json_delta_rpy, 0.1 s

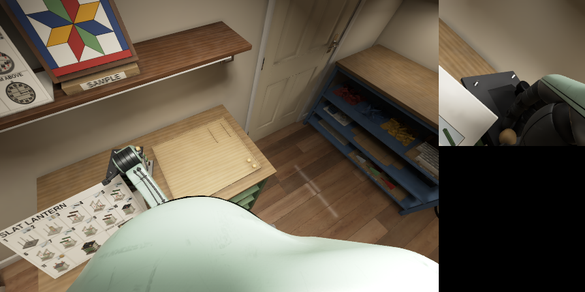R 576 221 189, 1 0 -100, 94 33 0, 20, tips 20 37 148, 31 75 150, 8 76 149, -14 52 68. Base. Camera 96 -22 936, 52 -18 -83, -33 -95 0

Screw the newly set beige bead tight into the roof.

{"arm": {"position": {"x": -0.2, "y": -0.6, "z": -0.1}, "rotation": {"roll": 0.0, "pitch": 0.2, "yaw": 7.6}, "grip": 0.19}}
